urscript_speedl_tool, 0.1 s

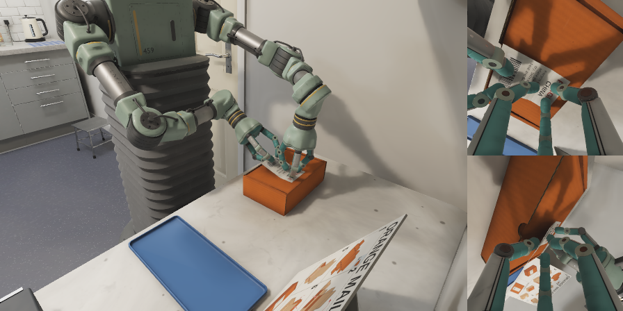R 113 434 758, 63 54 -56, 41 -84 -36, 21, tips 0 -19 147, 16 9 147, -16 9 147. L 169 448 710, -10 99 9, 94 7 32, 22, tips 0 19 146, 17 -10 146, -17 -9 146. Base. Camera 538, -1 49 87, 100 1 0

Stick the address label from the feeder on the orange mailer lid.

speedl(in_tool([-0.004, -0.003, -0.018, 0.00, 0.00, 0.00]), a=5) # right
rq_move(217) # right
set_thumb([0.000, 0.000, 0.000]) # right
set_index([0.000, 0.000, 0.000]) # right
set_middle([0.000, 0.000, 0.000]) # right
speedl(in_tool([0.000, 0.000, 0.000, 0.00, 0.00, 0.00]), a=5) # left
rq_move(196) # left
set_thumb([0.000, 0.000, 0.000]) # left
set_index([0.000, 0.000, 0.000]) # left
set_middle([0.000, 0.000, 0.000]) # left
set_base([0.000, 0.000, 0.00])
